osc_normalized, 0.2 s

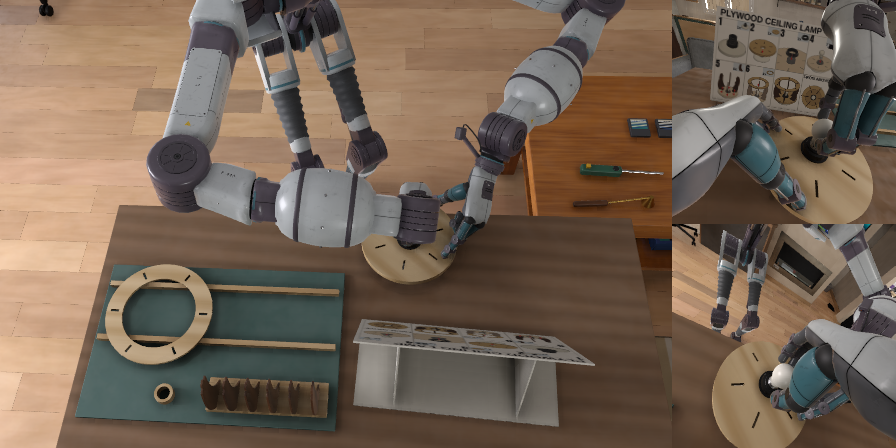R 641 -45 123, 2 2 -100, -81 58 0, 52, tips 22 21 153, 34 94 155, 9 94 155. L 653 30 71, -13 -63 -77, -98 21 -1, 80, tips 22 13 152, 22 -120 155, 8 -54 93. Base. Camera 1276 -447 1394, -48 17 -86, 40 91 -4

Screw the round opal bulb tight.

[0.003, 0.007, 0.002, -0.001, -0.002, 0.538, 0.12, 0.000, 0.000, 0.000, 0.000, 0.000, 0.000, 0.000, 0.000, 0.000, 0.000, 0.000, 0.000, 0.000, 0.000, 0.000, -0.34, 0.000, 0.000, 0.000, 0.000, 0.000, 0.000, 0.000, 0.000, 0.000, 0.000, 0.000, 0.000]
